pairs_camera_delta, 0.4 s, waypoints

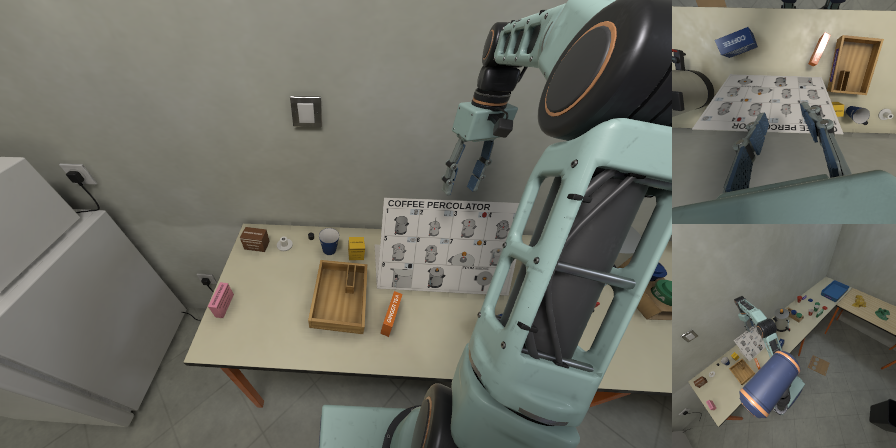R 304 -98 645, 1 76 65, -97 16 -17, 58. Base. Camera 771, 0 -71 -71

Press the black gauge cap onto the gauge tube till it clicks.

position x=-91 y=-1 z=+38 rotation rx=-4.8 ry=-14.5 rz=-17.2
